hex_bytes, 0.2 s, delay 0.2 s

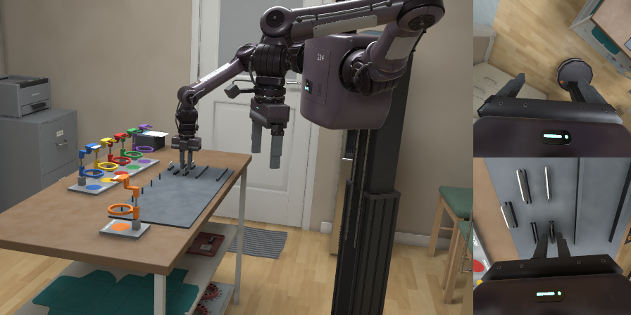R -171 617 1953, 0 100 0, 98 0 -22, 18. L 80 309 1091, 0 100 0, -29 0 96, 110. Base. Camera 661, 1 28 96, 100 -5 0

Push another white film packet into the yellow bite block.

8077FF808800800800FFF800800800800800800000800800800
